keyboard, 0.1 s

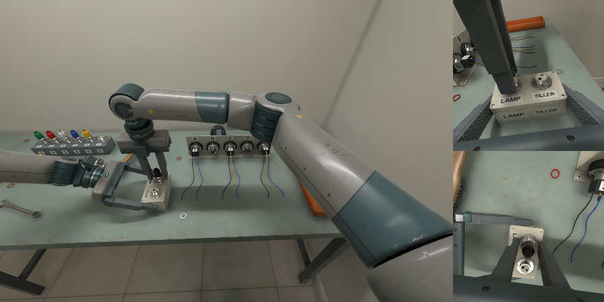R -227 449 388, 0 100 -1, 100 0 8, 37. L -235 496 360, 88 47 8, 9 0 -100, 120. Base. Head -5 41. Camera 1324, 0 66 75, 100 0 0

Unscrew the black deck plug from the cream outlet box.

R> e12 L> x10
